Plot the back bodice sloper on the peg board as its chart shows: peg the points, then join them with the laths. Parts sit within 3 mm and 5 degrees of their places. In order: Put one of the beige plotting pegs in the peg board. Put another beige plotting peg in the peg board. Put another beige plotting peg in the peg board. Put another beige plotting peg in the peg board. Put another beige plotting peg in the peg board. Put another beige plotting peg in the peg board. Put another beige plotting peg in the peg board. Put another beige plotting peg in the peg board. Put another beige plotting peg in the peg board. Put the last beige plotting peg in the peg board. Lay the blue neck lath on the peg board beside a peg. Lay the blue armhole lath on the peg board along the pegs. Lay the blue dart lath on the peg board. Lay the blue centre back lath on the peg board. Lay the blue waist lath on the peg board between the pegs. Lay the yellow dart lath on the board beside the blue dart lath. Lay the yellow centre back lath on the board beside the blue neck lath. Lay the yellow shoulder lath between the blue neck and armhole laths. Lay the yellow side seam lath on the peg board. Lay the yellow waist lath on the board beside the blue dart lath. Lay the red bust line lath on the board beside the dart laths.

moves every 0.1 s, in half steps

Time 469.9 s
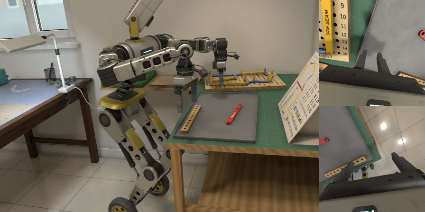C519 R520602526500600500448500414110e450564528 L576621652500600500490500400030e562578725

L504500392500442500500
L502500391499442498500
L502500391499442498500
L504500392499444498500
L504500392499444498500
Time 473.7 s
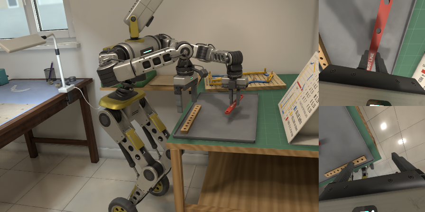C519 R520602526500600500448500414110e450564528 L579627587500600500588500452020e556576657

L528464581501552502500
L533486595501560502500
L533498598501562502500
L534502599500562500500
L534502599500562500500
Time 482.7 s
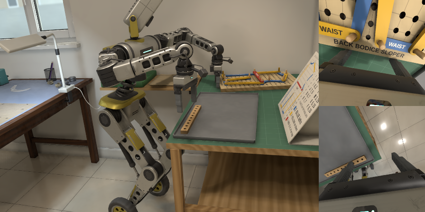C519 R520602526500600500448500414110e450564528 L580639711498600500491500400110e533564761

L499464496
L489436499
L491416502
L498424501
L500446500
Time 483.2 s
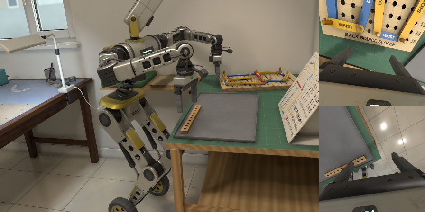C519 R520602526500600500448500414110e450564528 L579622710500600500490500401110e529561763

L500472500
hold
hold
hold
hold
L495498478
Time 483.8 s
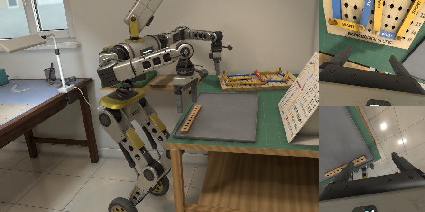C519 R520602526500600500448500414110e450564528 L579618710500600500489500401110e529561763

L490494451
L484490425
L480486407
L479486400
L478486399
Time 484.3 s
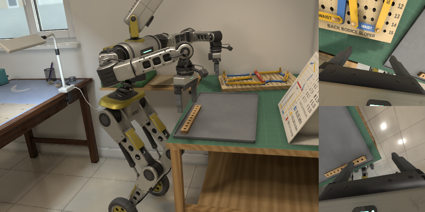C519 R520602526500600500448500414110e450564528 L575615690500600500489500401110e542567754

L476486397e570514428
L476484397
L476484397
L476486397
L478486396
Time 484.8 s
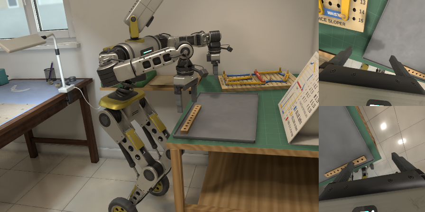C519 R520602526500600500448500414110e450564528 L569611661500600500489500401110e560570731

L476486397
L476486397
L478486399e523476397
L478486399e515468403
L478486399
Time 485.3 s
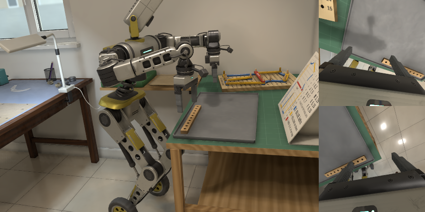C519 R520602526500600500448500414110e450564528 L563607633500600501490501401110e569567703

L479488400
Re500502500 L478486406e492478410
L482490426e490468435
L489492449
L495496475
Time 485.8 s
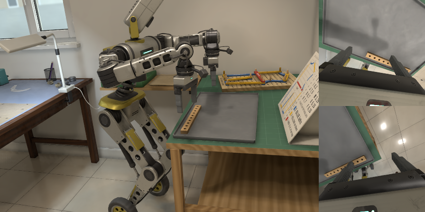C519 R520602526500600500448500414110e450565528 L558604611500600501490501401110e567561681

hold
hold
L500500500
hold
hold
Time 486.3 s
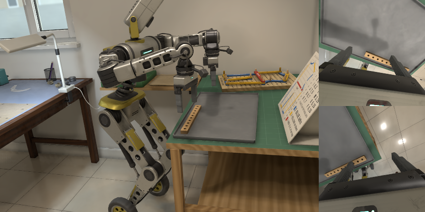C519 R520602526500600500448500414110e450565528 L558604610500600500489500401110e567561680

hold
hold
hold
hold
hold
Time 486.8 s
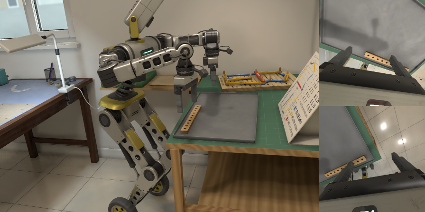C519 R520602526500600500448500414110e450565528 L557604610500600500489500401110e567561680

done
